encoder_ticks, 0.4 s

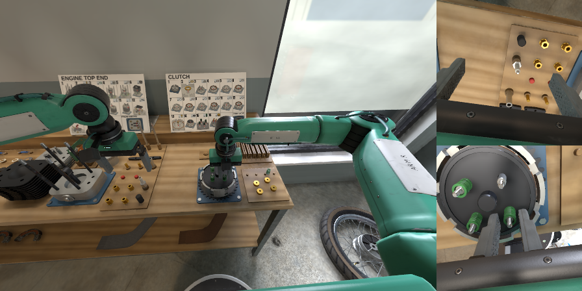R joints 91 28 -93 111 -90 87 84, 499 -55 84, 0 0 -100, -2 -100 0, 25. L joints 112 58 -98 125 105 -92 65, 452 250 201, 1 0 -100, 2 100 0, 110. Torso joints 555. Base. Camera 140 -5 547, 76 -5 -65, -7 -100 0
3086,2366,986,3314,1024,3039,3007,25,3326,2713,933,3474,3245,1001,2793,110,555,0,0,2048

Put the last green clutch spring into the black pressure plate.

3113,2445,1009,3329,1053,3067,2943,28,3326,2712,933,3474,3245,1001,2793,110,555,0,0,2048
